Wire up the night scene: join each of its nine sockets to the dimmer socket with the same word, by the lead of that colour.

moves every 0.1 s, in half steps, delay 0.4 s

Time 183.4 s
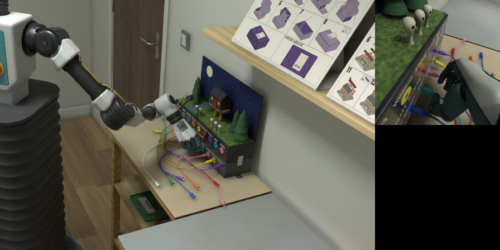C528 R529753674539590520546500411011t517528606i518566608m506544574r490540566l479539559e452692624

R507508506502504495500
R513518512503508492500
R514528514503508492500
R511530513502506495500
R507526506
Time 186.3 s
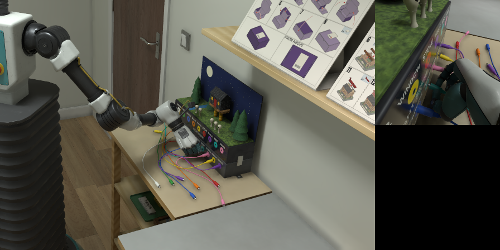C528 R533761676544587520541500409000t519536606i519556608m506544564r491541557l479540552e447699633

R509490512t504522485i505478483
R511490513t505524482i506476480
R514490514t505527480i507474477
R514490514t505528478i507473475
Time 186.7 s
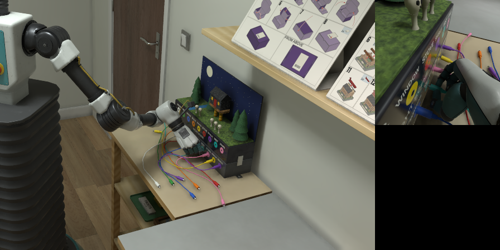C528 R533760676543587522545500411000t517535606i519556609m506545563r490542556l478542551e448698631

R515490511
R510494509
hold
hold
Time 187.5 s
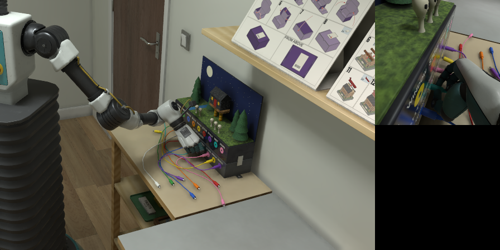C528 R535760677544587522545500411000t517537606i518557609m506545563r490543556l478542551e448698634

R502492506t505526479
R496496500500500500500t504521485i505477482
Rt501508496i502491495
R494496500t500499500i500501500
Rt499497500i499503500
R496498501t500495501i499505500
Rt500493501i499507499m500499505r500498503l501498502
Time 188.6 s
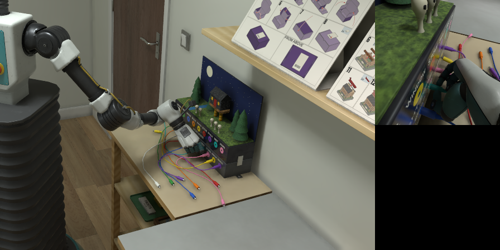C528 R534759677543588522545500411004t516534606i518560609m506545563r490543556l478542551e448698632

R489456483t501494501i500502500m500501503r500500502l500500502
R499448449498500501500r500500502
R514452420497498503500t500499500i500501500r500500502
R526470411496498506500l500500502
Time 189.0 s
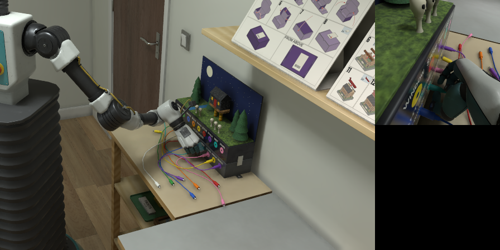C528 R534759677543588522545500411006t517532605i518564607m506543571r490541562l479540556e448698632

R530492418497498508500r500499501
R527506436
R519510456
R510506477
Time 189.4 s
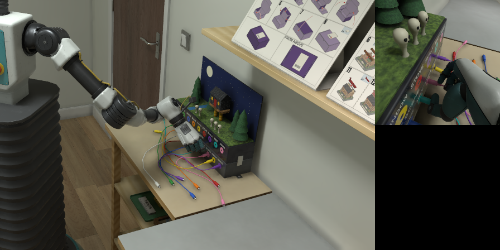C528 R534751668543588521545500411013t518527606i518566608m506544574r490541565l478540558e455686619

R503502490
hold
hold
R507506506501506497500
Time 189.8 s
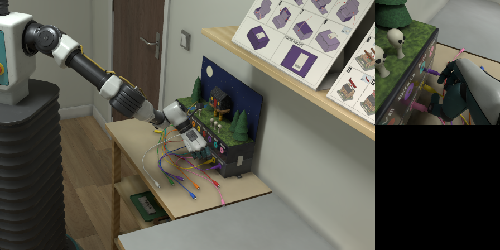C528 R539752655539590521546500411011t518528606i518565608m506544574r490540566l478540559e461673613

R513518512504512494500
R514528514504512494500
R509530512502508495500
R503524507
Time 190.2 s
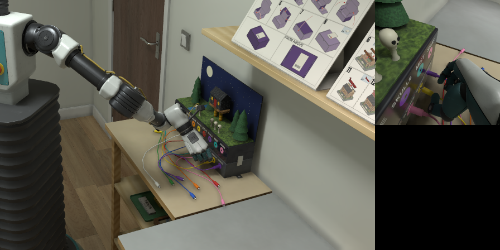C528 R540753653539590520546500411011t518528606i518565608m506544574r490540566l478540559e461673612

R499516503
R496514501t499504500i500495500
hold
Rt498502501i501495500
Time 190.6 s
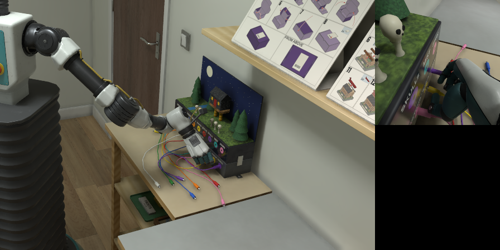C528 R543758655543588519540501408011t518528606i518565608m506544574r490540566l478540559e456686619

R498498505497500499500t498495501i500495500
R497496503i501495500
Rt499495501i500499500
Rt500508496i502491494m500500499r500500499l501500499
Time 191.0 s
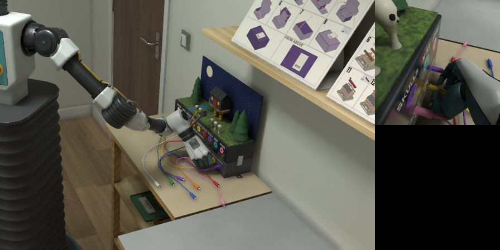C528 R543760655544588520539501408003t519534605i518562608m506544574r490540566l478540559e454689621

Rt502520489i504482486m500500497r500500497l501500498
Rt503526482i506476480l501500497
Rm500500497r500500497
Rt503526481i506473479m500500497r500500497l500500498
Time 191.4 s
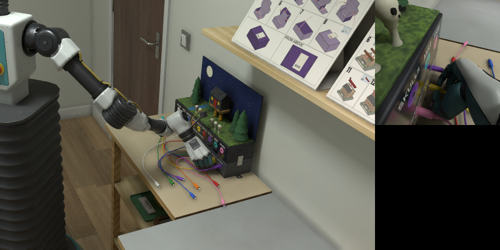C528 R544761655544588519539501408002t518534605i519558608m506544574r490540566l478540559e454689621

Ri507473478m500500497r500500497l500500498
Rm500500497r500500497l500501498
hold
R500494500m500500497r500501497l500501498
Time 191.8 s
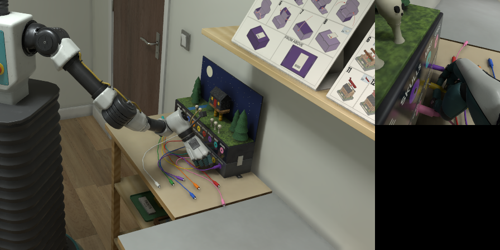C528 R543761656544588519540500408000t519537605i518558607m506544571r490540563l479540556e454689622

R502488499500498500500
R504486499500496500500t504525480m500500497l500501498
R504486500m500501498r499501499
R506488504
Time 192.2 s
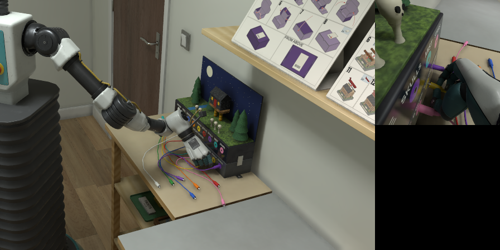C528 R543761656544588519540500408000t518538605i518558608m507544567r490540559l479541554e454689622

R509488507
R513488510t504525479m500501499r500501499l500500499
R513488512
R515488511
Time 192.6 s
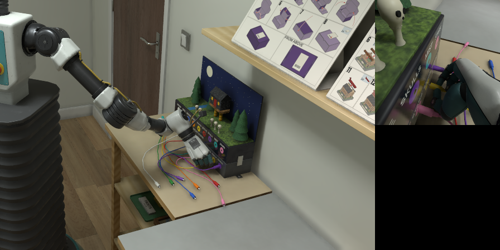C528 R543760656543588520541500409000t518538606i518558608m507544564r490542557l478542552e454688620

R515488511
hold
R513488510
hold
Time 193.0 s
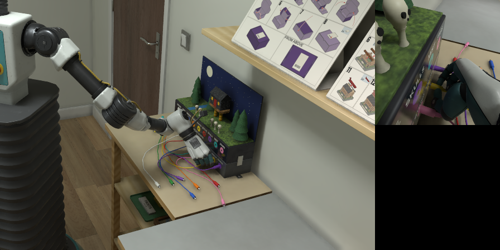C528 R544760656543588520541500409000t516538605i518558608m507545563r490542556l478542551e454689622

hold
hold
R505486507499500498500
R502484506
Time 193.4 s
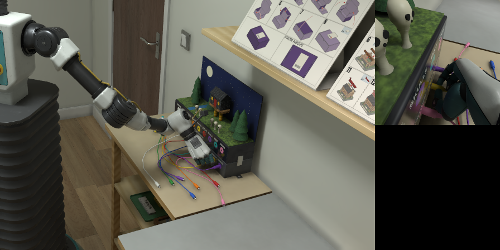C528 R545760656543588520541500409000t515538605i518558608m507545563r490542556l478542551e454689623

R505484509
R509484512501500497500
R511484513501500497500
hold
R511484511
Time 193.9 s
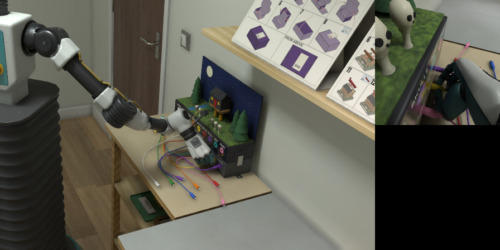C528 R545760657543588519541500409000t515538605i518558608m507545563r490542556l478542551e454689623

R513484510t508524479r500501500
hold
Rt507524480
hold
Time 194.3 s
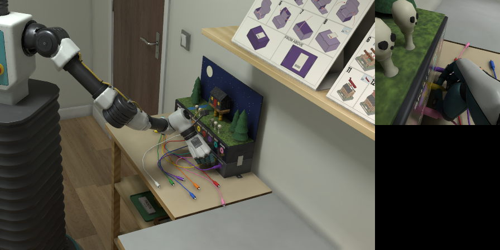C528 R545760657543588519540500408000t515539605i518558608m507545563r490542556l478542551e454690624

hold
R502492506500500500500
R496496501t505520486i505478484
R494496500t502507496i502491496
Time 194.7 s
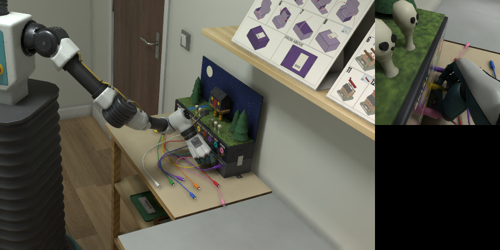C528 R545760657543588519540500408000t515538605i518558608m507545563r490543556l478542551e454690624

Rt500499500i500501500
R496496501t499497500i499503500
Rt499495500i499505500
Rt500493500i499505499m500499505r500498503l501498504
Rt501492501m500498507l500499503
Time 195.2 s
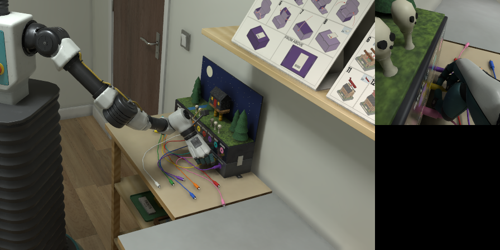C528 R545760657543588519540500408000t516538606i519558608m507545563r490543556l478542551e454689624

Rt502492502i500501500m500498507r500498507l501498506
R496494506t502492503i500499500m500500506r500500504l500500503
R489476504t502493502m500500504r500500503l500500503
R478454504497498499500m500500503r500500502l500500502
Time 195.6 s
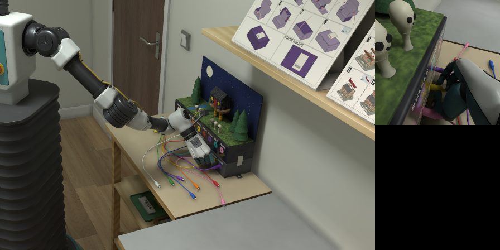C528 R545760656543588519540500408005t516534604i518564608m507545565r490542558l478540553e454689623

R458440512491490499500t500495501r500500502
R441440520485478499500t500499500i500502500r500500502
R438456528475464501500t499501500l501500501
R448474531466452500500t499502500r500499501
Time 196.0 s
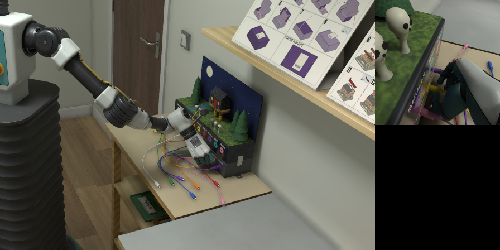C528 R544757656543588519540501408010t518529606i518564608m507543573r490541563l478540557e455687621

R457486532461446500500r500499501
R463490531461444500500
R464490529461444500500
R466490528461444500500
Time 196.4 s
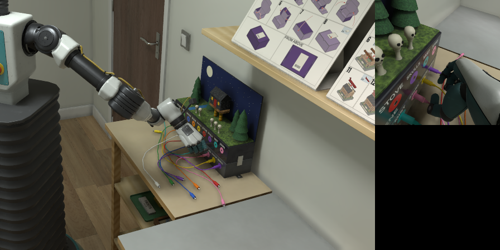C528 R534748660540590515555489417012t518527606i518566608m507543574r490541565l479539559e461674612

R465490526463444499500
R466490528463444499500
R466490528463444499500
R467490530461444500500
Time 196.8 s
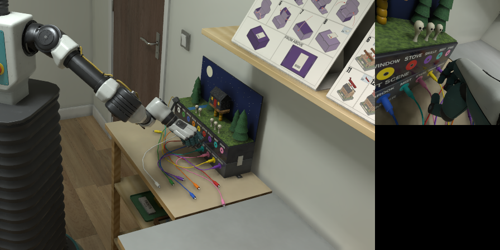C528 R526747666536593505581471450011t517528607i518566608m507543574r490540566l479539559e458675609

R463490531461446500500
R461490532464446501500
R463492531468452501500
R468492527474462499500
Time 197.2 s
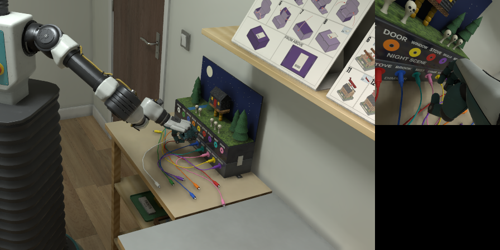C528 R520745671536593495593464492011t517528607i518566608m507543574r490540566l479539559e458673606

R474494523480472499500
R480494516487482501500
R489494511494490500500
hold
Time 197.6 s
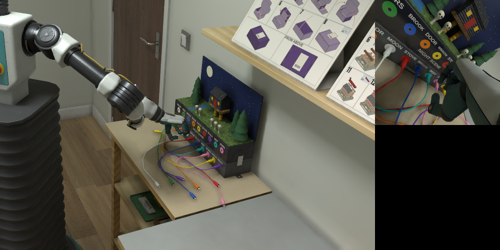C528 R513744676539591485589467533011t517528607i518566608m507543574r490540566l479539559e461667606

hold
R498498501
hold
hold
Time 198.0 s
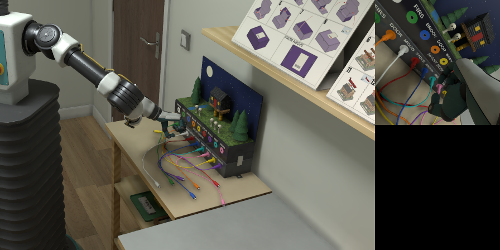C528 R510743679541590483584470545011t517528607i518566608m507543574r490540566l479539559e461667606

hold
R499498503
hold
R499498503
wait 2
B501501497
B503502488
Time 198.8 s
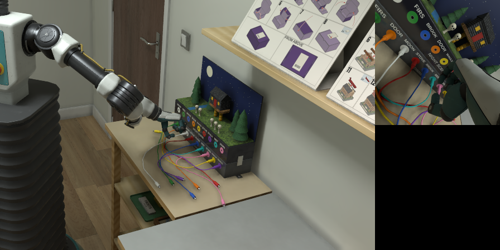C528 R510743679541590483584470545011t517528607i518566608m507543574r490540566l479539559e460668605

B506504475
B508506462
B511509449
B514510440
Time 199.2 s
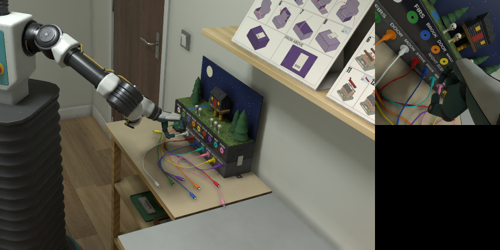C528 R510743678541590483584470545011t517528607i518566608m507543574r490540566l479539559e460668605

B516511432
B517512427
B518513424
B518512424
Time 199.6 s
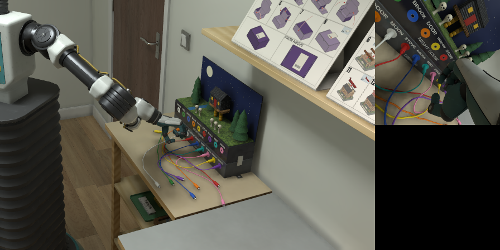C528 R511743665539590479588470536011t517528607i518566608m507543574r490540566l479539559e453668598

B517512425
B516511429
B515510438
B513509446
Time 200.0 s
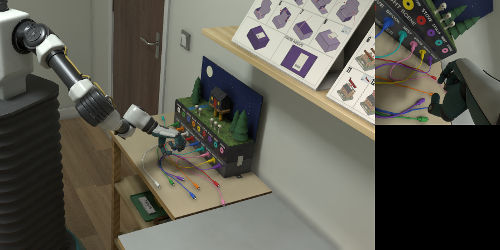C528 R507743639534590471594470516011t517528607i518566608m507543574r490540566l479539559e436668585

B510507457
B507505469
B504503482
hold
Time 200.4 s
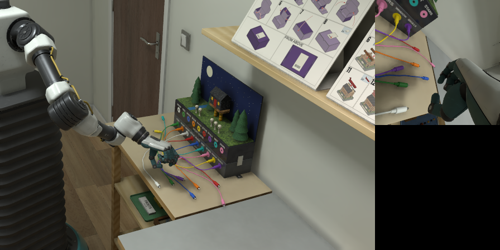C528 R499743614527590465595470496011t517528607i518566608m507543574r490540566l479539559e418668576

hold
hold
hold
hold
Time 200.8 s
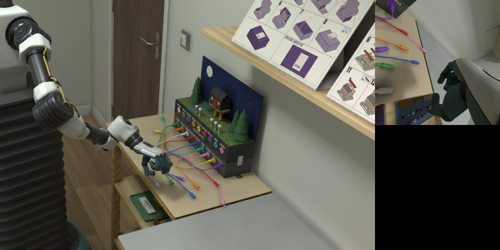C528 R493743603523590462595470487011t517528607i518566608m507543574r490540566l479539559e409668573

R499504520496494501500
R498514535491486505500
R497522548484470513500
R496524551473454519500
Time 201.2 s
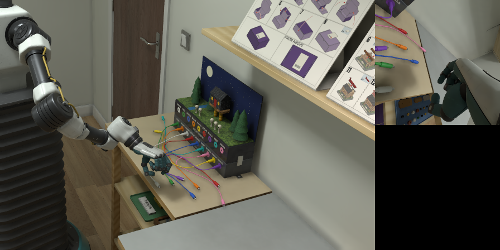C528 R493743603523590462594470487011t517528607i518566608m507543574r490540566l479539559e409668573

R495528549468444523500
R496530545468442523500
R495530538472450522500
R495530532477460518500
